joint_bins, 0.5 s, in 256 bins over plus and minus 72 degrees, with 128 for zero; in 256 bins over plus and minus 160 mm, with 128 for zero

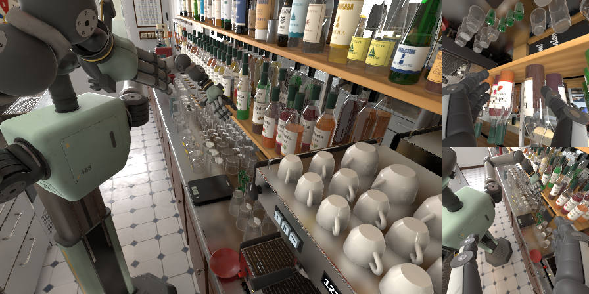R joints 150 39 -123 89 42 84 -126, 381 -45 697, -36 71 -60, 86 50 8, 126, tips 0 -75 145, 23 74 147, 0 74 147, -23 74 147. L joints 82 136 -61 130 -55 17 12, 338 569 390, 73 3 -68, -6 100 -2, 90, tips 0 55 145, 23 -53 147, 0 -53 147, -23 -53 147. Torso joints 907. Camera 776 -425 850, -38 77 -52, 90 44 0

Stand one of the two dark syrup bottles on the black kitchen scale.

128 128 128 128 128 128 128 255 128 128 128 128 128 128 128 128 128 128 128 128 130 129 126 130 132 117 134 182 128 128 128 128 128 128 128 128 128 128 128 128 128
